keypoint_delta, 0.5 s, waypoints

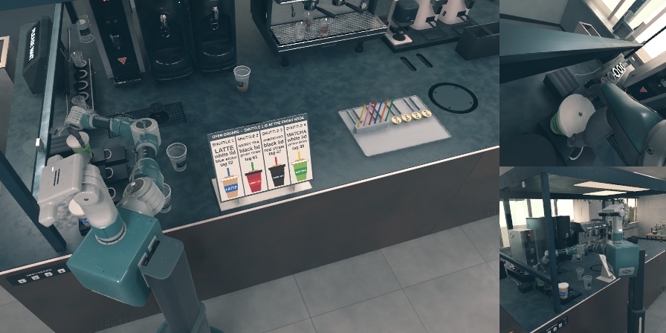R -760 1272 1225, -2 100 1, -64 -2 77, 85, tips 15 -3 124, 24 97 125, 5 96 125, -10 43 56, -22 41 51. Base. Camera 1438, 0 77 64, 100 0 0

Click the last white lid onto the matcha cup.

R500510500491499511510500488t504556491i498469499m500475497r500499500l500500500 B500500500
